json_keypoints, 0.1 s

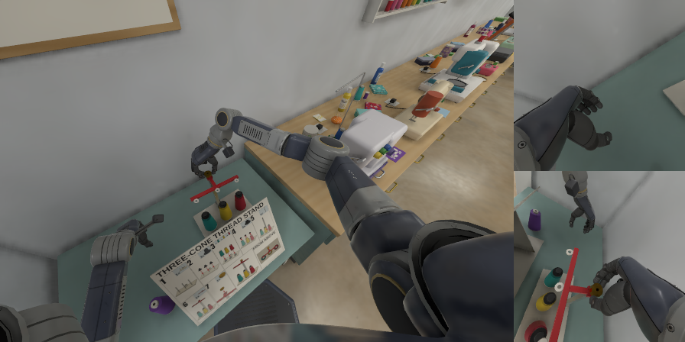R 541 108 299, 0 0 -100, -13 99 0, 23, tips 15 28 125, 24 66 125, 6 66 125, -10 40 66, -21 39 59. L 369 351 188, 0 0 -100, -82 -57 0, 50, tips 15 -15 124, 21 -79 126, 4 -79 125, -12 -80 122, -27 -82 109. Base. Camera 108 -11 822, 61 -10 -78, -16 -99 0
{"right": {"points": [541.7, 107.7, 419.0, 544.3, 86.7, 298.9, 538.6, 129.5, 299.1], "thumb": [15.2, 27.7, 124.6], "index": [23.6, 66.2, 125.3], "middle": [6.3, 65.7, 125.5], "ring": [-9.6, 40.2, 66.4], "little": [-21.5, 39.0, 59.2]}, "left": {"points": [369.6, 351.5, 307.5, 340.8, 331.1, 187.6, 398.0, 370.9, 187.4], "thumb": [15.0, -14.6, 124.3], "index": [21.0, -79.3, 125.5], "middle": [4.2, -79.3, 125.2], "ring": [-12.4, -80.0, 121.6], "little": [-27.4, -82.2, 109.4]}, "base": [0.0, 0.0, 0.000]}

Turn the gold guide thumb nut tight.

{"right": {"points": [541.7, 107.7, 419.0, 543.3, 94.6, 299.0, 539.6, 121.5, 299.1], "thumb": [15.6, 35.4, 122.9], "index": [23.5, 64.0, 125.2], "middle": [6.3, 61.6, 124.3], "ring": [-9.6, 40.2, 64.4], "little": [-21.4, 39.5, 58.2]}, "left": {"points": [369.5, 351.4, 307.6, 340.6, 330.9, 187.7, 398.0, 370.9, 187.5], "thumb": [15.1, -14.3, 124.4], "index": [20.9, -79.1, 125.5], "middle": [4.1, -79.5, 125.4], "ring": [-12.5, -79.6, 121.6]}}
